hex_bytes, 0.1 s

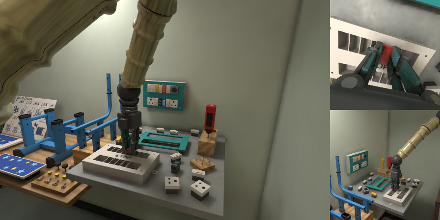R -133 327 655, 0 100 0, 95 0 -32, 22. Base. Camera 394, 1 25 97, 100 -3 0

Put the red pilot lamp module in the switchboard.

8017FF83C800800800E26800800800
